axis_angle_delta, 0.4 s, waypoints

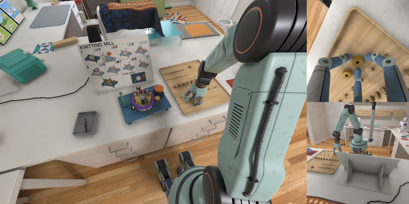R 379 -176 26, 0 0 -100, 99 11 0, 42, tips 0 -29 147, 25 14 147, -25 15 146. Camera 50 189 642, 53 -16 -83, -30 -96 0

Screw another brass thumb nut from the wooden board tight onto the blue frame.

position: 0.0 0.0 0.0; gripper: 2.9; thumb: 0.0 0.7 0.0; index: -0.7 -0.4 0.0; middle: 0.6 -0.3 0.0
